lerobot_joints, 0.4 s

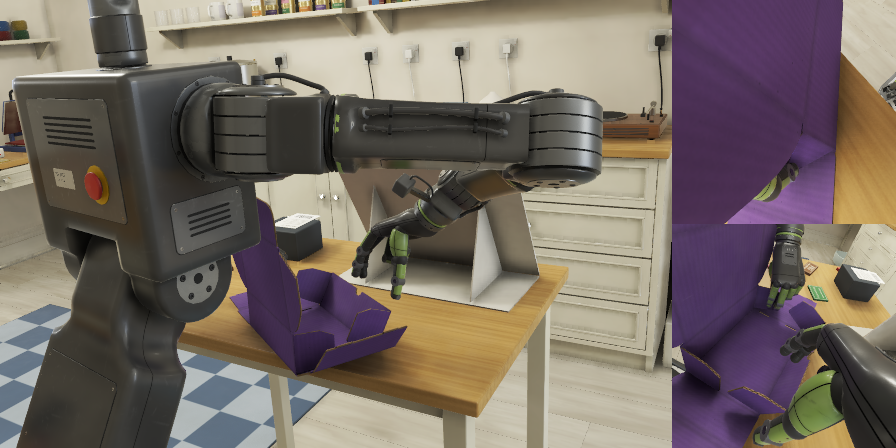R joints 83 60 -107 112 124 -44 -41, 338 -138 932, -33 16 -93, 26 96 8, 82, tips 15 -1 126, 24 96 126, 6 97 125, -10 40 66, -21 39 60. L joints 50 59 -85 119 68 -43 -21, 329 145 832, 1 6 -100, -20 98 6, 0, tips 16 -40 123, 25 -52 126, 7 -53 124, -10 -43 56, -22 -42 51. Torso joints 474. Base. Camera -434 -757 1335, 71 64 -29, 65 -75 -8
{"right_j1.pos": 83.0, "right_j2.pos": 60.1, "right_j3.pos": -107.1, "right_j4.pos": 111.8, "right_j5.pos": 124.2, "right_j6.pos": -43.9, "right_j7.pos": -41.4, "right_grip.pos": 85, "right_thumb_x.pos": 15.1, "right_thumb_y.pos": -0.6, "right_thumb_z.pos": 125.8, "right_index_x.pos": 23.6, "right_index_y.pos": 96.0, "right_index_z.pos": 125.6, "right_middle_x.pos": 6.0, "right_middle_y.pos": 96.5, "right_middle_z.pos": 125.5, "right_ring_x.pos": -9.6, "right_ring_y.pos": 40.1, "right_ring_z.pos": 65.8, "right_little_x.pos": -21.3, "right_little_y.pos": 39.1, "right_little_z.pos": 59.7, "left_j1.pos": 50.3, "left_j2.pos": 59.2, "left_j3.pos": -84.7, "left_j4.pos": 119.5, "left_j5.pos": 67.9, "left_j6.pos": -42.8, "left_j7.pos": -21.1, "left_grip.pos": 0, "left_thumb_x.pos": 16.0, "left_thumb_y.pos": -40.4, "left_thumb_z.pos": 123.0, "left_index_x.pos": 25.4, "left_index_y.pos": -52.2, "left_index_z.pos": 125.5, "left_middle_x.pos": 6.9, "left_middle_y.pos": -52.9, "left_middle_z.pos": 124.1, "left_ring_x.pos": -10.0, "left_ring_y.pos": -43.1, "left_ring_z.pos": 55.6, "left_little_x.pos": -21.9, "left_little_y.pos": -42.2, "left_little_z.pos": 50.7, "t1.pos": 473.5, "forward.pos": 0.0, "left.pos": 0.0, "turn_left.pos": 0.0}

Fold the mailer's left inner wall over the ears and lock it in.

{"right_j1.pos": 82.4, "right_j2.pos": 60.0, "right_j3.pos": -107.4, "right_j4.pos": 112.0, "right_j5.pos": 123.6, "right_j6.pos": -42.9, "right_j7.pos": -41.0, "right_grip.pos": 77, "right_thumb_x.pos": 15.1, "right_thumb_y.pos": 0.3, "right_thumb_z.pos": 125.0, "right_index_x.pos": 23.5, "right_index_y.pos": 89.9, "right_index_z.pos": 125.6, "right_middle_x.pos": 6.0, "right_middle_y.pos": 88.2, "right_middle_z.pos": 125.4, "right_ring_x.pos": -9.7, "right_ring_y.pos": 40.2, "right_ring_z.pos": 66.4, "right_little_x.pos": -21.0, "right_little_y.pos": 39.2, "right_little_z.pos": 60.3, "left_j1.pos": 50.0, "left_j2.pos": 59.1, "left_j3.pos": -84.9, "left_j4.pos": 119.4, "left_j5.pos": 67.4, "left_j6.pos": -42.6, "left_j7.pos": -20.9, "left_grip.pos": 1, "left_thumb_x.pos": 19.4, "left_thumb_y.pos": -66.0, "left_thumb_z.pos": 110.5, "left_index_x.pos": 21.6, "left_index_y.pos": -41.5, "left_index_z.pos": 120.8, "left_middle_x.pos": 4.7, "left_middle_y.pos": -37.1, "left_middle_z.pos": 114.3, "left_ring_x.pos": -10.2, "left_ring_y.pos": -42.6, "left_ring_z.pos": 55.8, "left_little_x.pos": -21.2, "left_little_y.pos": -41.3, "left_little_z.pos": 51.5, "t1.pos": 473.4, "forward.pos": 0.0, "left.pos": 0.0, "turn_left.pos": 0.0}
